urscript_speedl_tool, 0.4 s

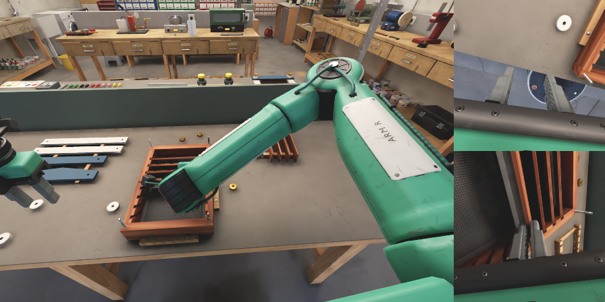R -105 462 378, -7 70 71, -5 -72 70, 5. L -421 365 240, 1 100 0, 98 -1 17, 45. Base. Head -10 42. Camera 544, 0 67 74, 100 0 0

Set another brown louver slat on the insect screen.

speedl(in_tool([0.003, 0.004, 0.057, 0.01, -0.02, 0.04]), a=5) # right
rq_move(255) # right
speedl(in_tool([0.000, 0.000, 0.000, 0.00, 0.00, 0.00]), a=5) # left
rq_move(151) # left
set_base([0.000, 0.000, 0.000])
set_head([0.00, 0.00])
